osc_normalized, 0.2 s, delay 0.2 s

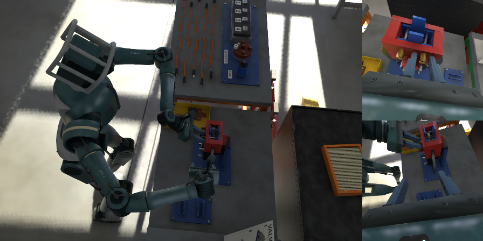R 517 -316 376, 8 72 -69, 99 -10 0, 70. L 533 -114 273, 78 -8 -62, -11 -99 -1, 26. Base. Camera 346 -984 1742, 5 54 -84, 100 -2 5

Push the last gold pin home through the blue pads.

[0.000, 0.000, 0.000, 0.000, 0.000, 0.000, -0.28, -0.062, 0.009, 0.050, 0.000, 0.000, 0.000, 0.52, 0.000, 0.000, 0.000]
